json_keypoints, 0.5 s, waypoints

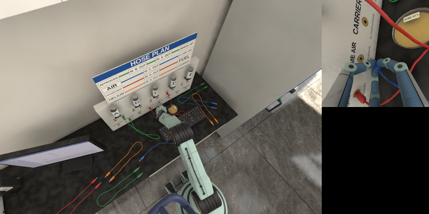R 669 -168 58, 61 -36 -71, -61 35 -71, 10, tips 0 -11 145, 12 6 145, -13 6 147. Base. Camera 168 169 1216, 39 -26 -89, -54 -84 1
{"arm": {"points": [595.3, -125.0, 142.9, 677.6, -172.9, 68.5, 659.6, -162.4, 47.6], "thumb": [0.0, -10.6, 145.3], "index": [11.5, 6.3, 145.2], "middle": [-13.4, 5.9, 146.8]}, "base": [0.0, 0.0, 0.000]}

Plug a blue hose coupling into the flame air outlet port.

{"arm": {"points": [590.2, -34.5, 137.6, 652.7, -102.0, 60.0, 643.1, -91.6, 45.8], "thumb": [0.0, 0.2, 140.0], "index": [-2.5, -1.6, 137.2], "middle": [4.6, -3.2, 136.8]}, "base": [0.1, -0.2, 0.000]}
